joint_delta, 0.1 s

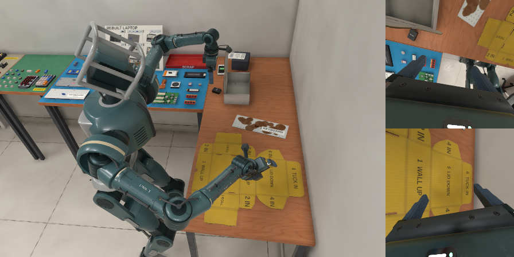R joints 76 27 -87 81 74 -45 -56, 607 -22 106, 42 49 -76, 79 21 57, 110. L joints 151 86 -132 108 99 -106 22, 354 450 266, 0 0 -100, 0 -100 0, 110. Torso joints 387. Base. Camera 506 -780 1099, -16 70 -70, 99 15 -8

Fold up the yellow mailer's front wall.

R512506492483606435525500 B500500500
